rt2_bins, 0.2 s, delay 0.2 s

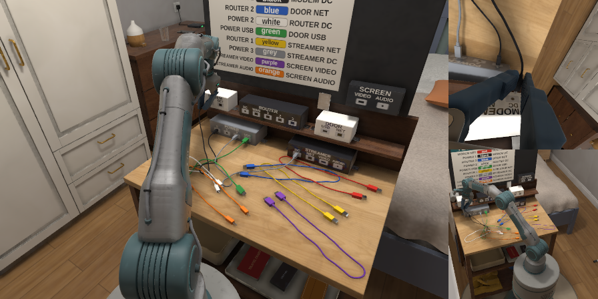R 710 280 136, 12 23 -97, 13 96 24, 10. Base. Camera -217 -268 645, 74 37 -56, 42 -91 -5

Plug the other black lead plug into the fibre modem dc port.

0 130 128 128 128 128 127 236 128 128 128
